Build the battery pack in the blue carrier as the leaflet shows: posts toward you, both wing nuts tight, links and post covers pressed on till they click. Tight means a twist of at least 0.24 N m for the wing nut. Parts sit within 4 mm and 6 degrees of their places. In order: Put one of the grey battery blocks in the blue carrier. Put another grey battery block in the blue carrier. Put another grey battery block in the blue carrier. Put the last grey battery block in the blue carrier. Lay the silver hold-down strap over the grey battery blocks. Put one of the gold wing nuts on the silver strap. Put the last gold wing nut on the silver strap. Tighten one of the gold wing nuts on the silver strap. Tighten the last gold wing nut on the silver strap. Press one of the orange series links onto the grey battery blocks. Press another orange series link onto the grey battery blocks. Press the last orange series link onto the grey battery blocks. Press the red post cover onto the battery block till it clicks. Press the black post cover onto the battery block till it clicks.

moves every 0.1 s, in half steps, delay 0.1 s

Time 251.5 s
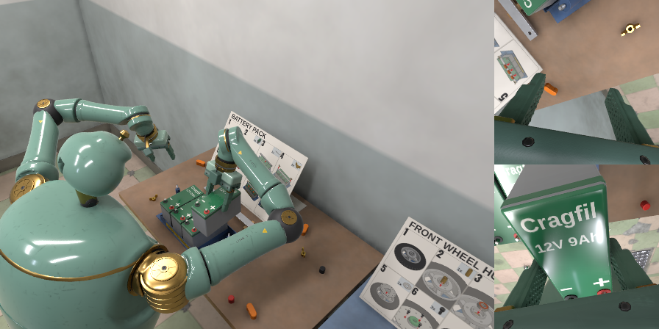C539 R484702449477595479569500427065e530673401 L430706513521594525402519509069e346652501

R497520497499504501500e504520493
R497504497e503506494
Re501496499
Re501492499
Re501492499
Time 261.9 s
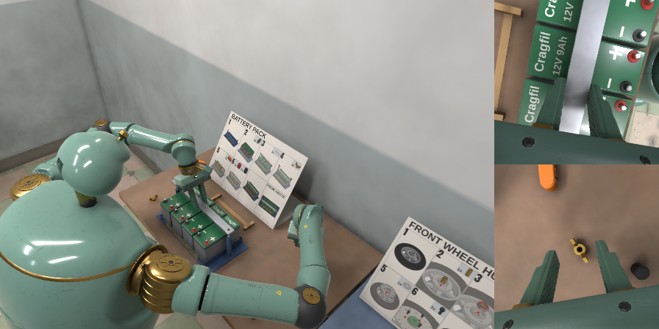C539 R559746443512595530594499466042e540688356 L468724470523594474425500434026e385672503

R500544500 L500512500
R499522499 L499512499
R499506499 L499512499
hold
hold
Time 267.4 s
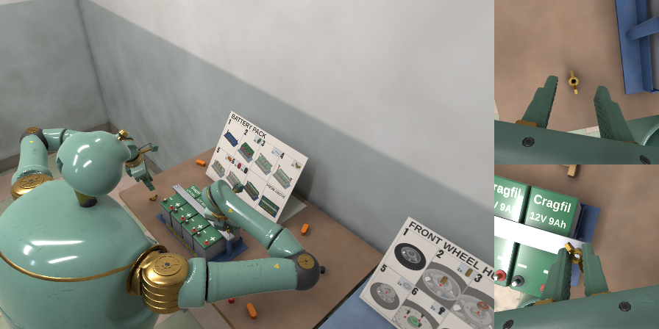C539 R495722442512595530593500464014e539684377 L415738509529595511535500406043e327678498

L499522499
hold
hold
hold
R500506500 L501526499
R500514500 L501554499500498500500
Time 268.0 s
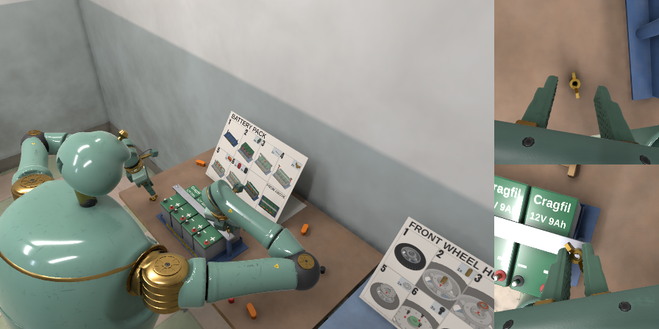C539 R495722442512595530593500464014e539684377 L415743510529595512537501407043e327682498

R500516500 L500558497
R499516499 L499544499
R499516499 L499524499
R499514499
R501508499
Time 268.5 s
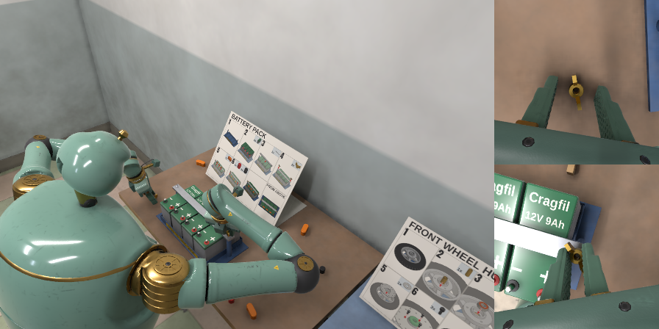C539 R495726442512595530593499464014e539686376 L415755509529595512537501407043e328686498

hold
hold
L500498500500500500460
L500498500500500500460
L500498500500500500460
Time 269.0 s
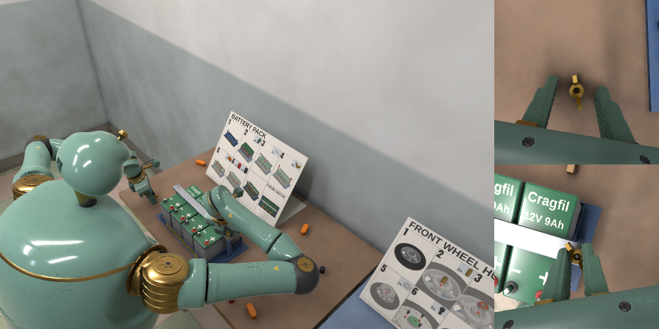C539 R495727442512595530593500464014e539686376 L415755509529595512537501407041e328686498

hold
L501496499
L501480499
L500460500e496478501
L499452499e496474501
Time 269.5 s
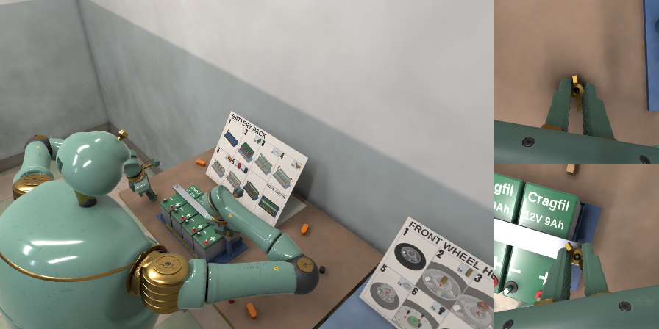C539 R495727442512595530593500464014e539686376 L415752509529595513537501407014e328684498

L500454497
L501472499
L500490500
L500498500
hold
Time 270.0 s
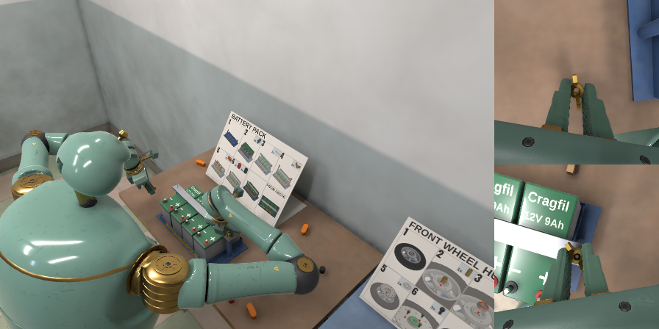C539 R495727442512595530593500464014e539687376 L415744509529595512537501407014e327681498

R500504497500504500500 L501494499
R501504499500516500500 L504468499500494500500
R501504499500530500500 L509440497500486500500
R501504499499538501500 L520422492500482500500
R501502499499540501500e495488527 L537418487499478501500
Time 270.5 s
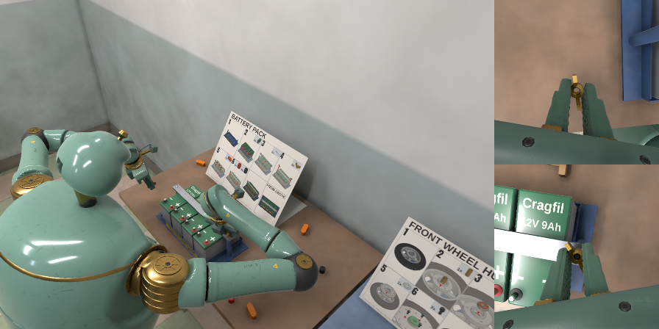C539 R495727442516594529587500450014e538687378 L416735509528595514544501410014e328679499

R501502499499540501500e495474527 L558430480499478501500
R500502497500536500500e497472525 L573446475500478500500
R500502497500522500500 L581464472501480499500
R500502497499508501500 L581480472500482500500
L568498476500486500500
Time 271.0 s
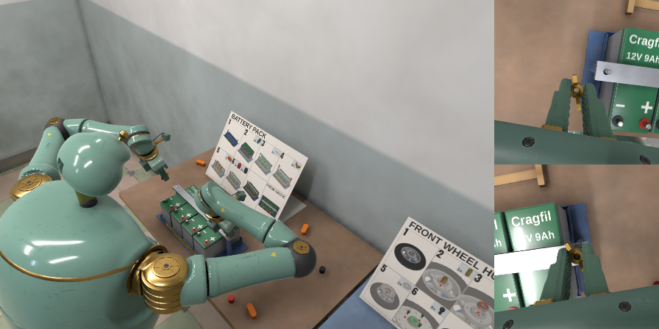C539 R495727442523594523570500428014e538682384 L434720503525595519561500420014e346672505

R501502499500500500531 L548512481501490499500
L524512491
L507504496
hold
R497498500499500501500
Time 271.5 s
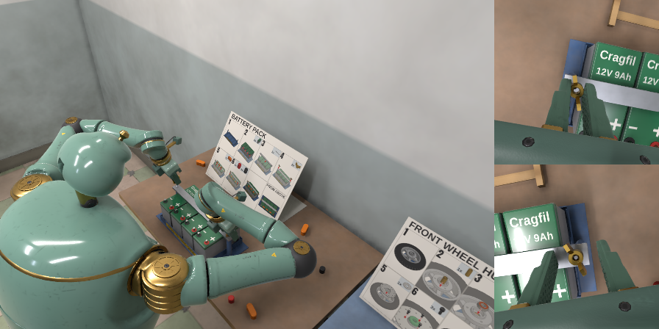C539 R496727442523594523569500428045e538682384 L443722499524595521565500424014e360672506

R499496499491500508500
R497494497484500515500
R497494497488500511500
hold
hold
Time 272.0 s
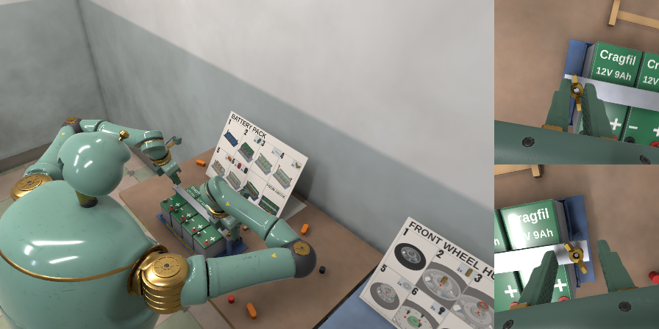C539 R495726442516597516569500428045e538682384 L443722499524595521565500424014e359672506

R500500500
R500500500499500501500
R499498499491500508500 L500506500
R497494497484500515500 L500512500
R499492499483500519500 L500516500
R500492497483500519500 L500516500
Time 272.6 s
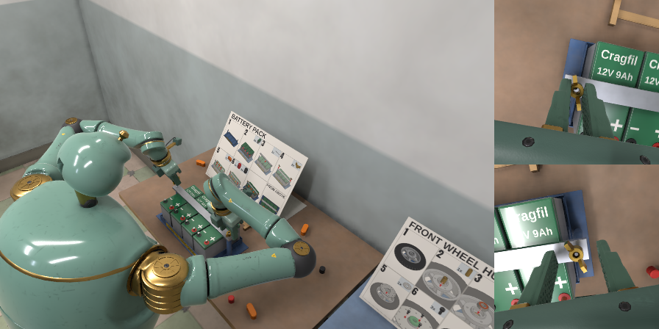C539 R495726442510599510569500428045e537682385 L443723499524595521565500424014e360673506

R510494496488500511500 L500514500
R517498495 L499514499e501502499
R514500495
L501504499
hold
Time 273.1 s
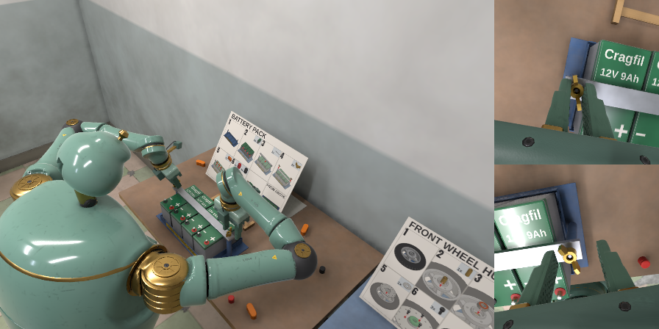C539 R498725441501600501569500428045e538682383 L443727500524595521565501424014e359674506

hold
hold
R520498506500494500500 L501502499499516499500
R537498509500488500500 L501502499499532499500
R538500497500486500500 L500502497500538500500
R530500479500488500500 L500500497500540500500
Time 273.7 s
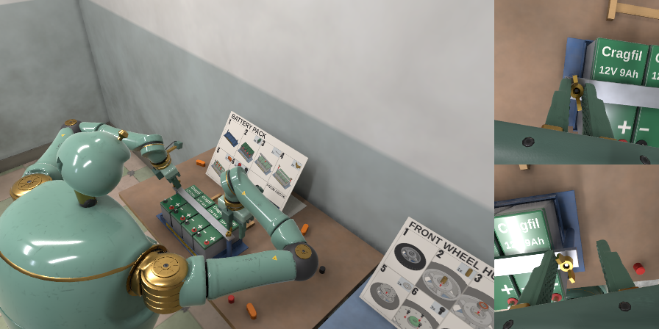C539 R501725442501600501572500431045e538681381 L443727500526595518556500417014e358675506

R515500466500488500500 L500500497500540500500
R497500459500486500500 L500500497500536500531
R480500461499486499500 L500500497500522500500
R470500468499486499500
R465500487499486501500
